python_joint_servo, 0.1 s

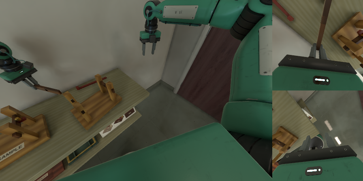R joints 124 37 -120 82 -63 87 39, 661 -270 272, 1 0 -100, -3 -100 0, 52. L joints 111 54 -112 84 -77 87 -95, 647 416 176, 0 0 -100, -85 53 0, 11. Torso joints 557. Base. Camera 131 -23 547, 64 -20 -74, -30 -96 0
right.servo_j([2.163, 0.653, -2.086, 1.430, -1.102, 1.512, 0.679])
right.gripper.move(0.052)
left.servo_j([1.945, 0.948, -1.955, 1.461, -1.350, 1.523, -1.662])
left.gripper.move(0.011)
torso.move(0.557)
base.move(0.000, 0.000, 0.000)

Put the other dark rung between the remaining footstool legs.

right.servo_j([2.164, 0.653, -2.085, 1.431, -1.101, 1.513, 0.679])
left.servo_j([1.871, 0.838, -1.941, 1.374, -1.348, 1.464, -1.886])
left.gripper.move(0.000)
